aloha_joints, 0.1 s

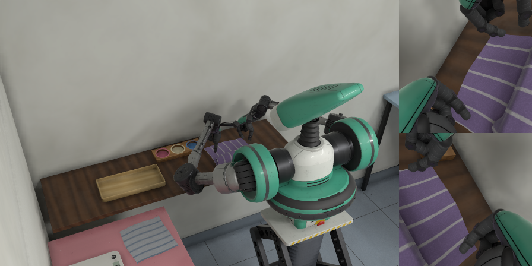R joints 66 29 -65 83 56 -70 17, 575 -70 56, -15 -9 -99, 85 50 -17, 12, tips 15 26 124, 17 64 125, 7 43 70, -10 42 62, -21 39 57. L joints 56 31 -52 90 49 -76 15, 555 97 57, -15 8 -99, -86 47 17, 12, tips 15 -28 124, 15 -65 125, 6 -44 71, -10 -41 62, -21 -39 58. Torso joints 267. Base. Camera -933 825 1403, 73 -32 -61, -39 -92 0
[0.974, 0.540, -0.906, 1.579, 0.848, -1.334, 0.270, 0.12, 0.015, -0.028, 0.124, 0.015, -0.065, 0.125, 0.006, -0.044, 0.071, -0.010, -0.041, 0.062, -0.021, -0.039, 0.058, 1.156, 0.506, -1.127, 1.449, 0.969, -1.219, 0.298, 0.13, 0.015, 0.026, 0.124, 0.017, 0.064, 0.125, 0.007, 0.043, 0.070, -0.010, 0.042, 0.062, -0.021, 0.039, 0.057, 0.267, 0.000, 0.000, 0.000]

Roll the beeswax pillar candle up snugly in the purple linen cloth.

[0.979, 0.550, -0.896, 1.599, 0.847, -1.336, 0.273, 0.19, 0.015, -0.024, 0.124, 0.015, -0.070, 0.125, 0.006, -0.043, 0.074, -0.010, -0.041, 0.064, -0.021, -0.040, 0.060, 1.161, 0.520, -1.113, 1.464, 0.981, -1.216, 0.285, 0.18, 0.015, 0.024, 0.124, 0.015, 0.070, 0.126, 0.007, 0.043, 0.074, -0.010, 0.042, 0.064, -0.021, 0.039, 0.059, 0.267, 0.000, 0.000, 0.000]
